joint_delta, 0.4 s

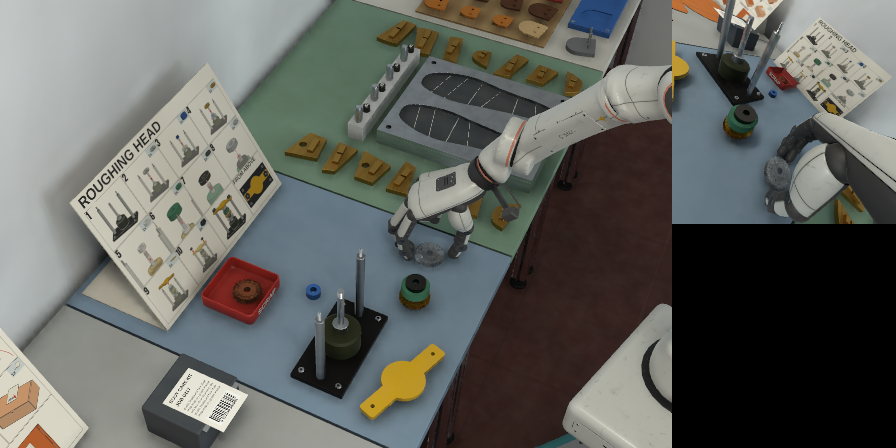R joints 8 19 123 62 33 -117, 580 40 21, 0 0 -100, 77 63 0, 63, tips 21 24 177, 33 108 178, 9 108 178, -14 57 94, -31 55 85. Torso joints 473. Base. Camera -92 1006 1350, 47 -49 -73, -72 -69 0

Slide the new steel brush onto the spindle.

R501501501503499496474t500506499i500494500m500489500r500500500l501500499 B500500500
